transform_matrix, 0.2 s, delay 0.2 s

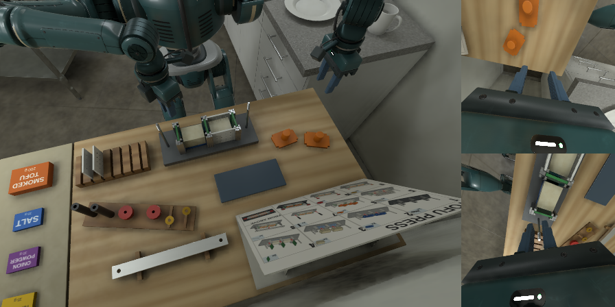R 378 -103 177, 1 0 -100, 86 52 1, 17. L 410 350 181, 0 1 -100, -100 0 0, 42. Base. Camera 794 -44 669, -44 12 -89, 28 96 -1
right matrix: -0.515 0.857 0.008 0.378 0.857 0.515 0.005 -0.103 0.000 0.009 -1.000 0.177; gripper: 0.017
left matrix: 0.003 -1.000 0.000 0.410 -1.000 -0.003 0.007 0.350 -0.007 0.000 -1.000 0.181; gripper: 0.042
base: 0.000 0.000 0.000

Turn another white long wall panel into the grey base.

right matrix: -0.852 0.523 0.005 0.390 0.523 0.852 -0.008 -0.223 -0.008 -0.005 -1.000 0.176
left matrix: 0.003 -1.000 0.000 0.410 -1.000 -0.003 0.008 0.349 -0.008 0.000 -1.000 0.181
